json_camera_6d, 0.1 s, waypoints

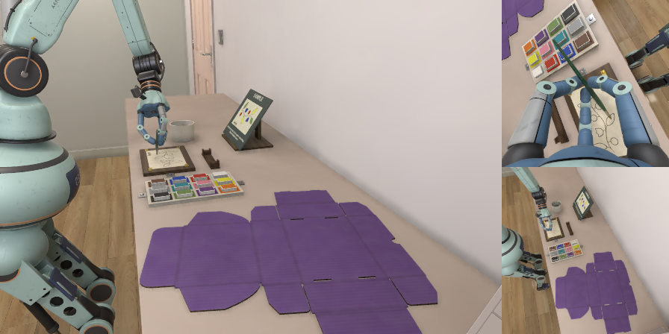R -269 -79 1130, 19 94 -29, -66 34 67, 10, tips 0 -13 146, 10 6 145, -12 7 147. Base. Camera 418, 0 -94 -35
{"arm": {"position": [-0.269, -0.079, 1.130], "rotation": [-0.727, -0.063, -0.684, -0.660, 0.343, 0.669], "gripper": 0.010, "thumb": [0.000, -0.013, 0.146], "index": [0.010, 0.006, 0.145], "middle": [-0.012, 0.007, 0.147]}, "base": [0.000, 0.000, 0.000]}

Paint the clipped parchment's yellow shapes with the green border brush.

{"arm": {"position": [-0.268, -0.072, 1.132], "rotation": [-0.727, -0.063, -0.684, -0.660, 0.343, 0.669], "gripper": 0.000, "thumb": [0.000, -0.012, 0.146], "index": [0.006, 0.003, 0.143], "middle": [-0.009, 0.007, 0.146]}, "base": [0.000, 0.000, 0.000]}
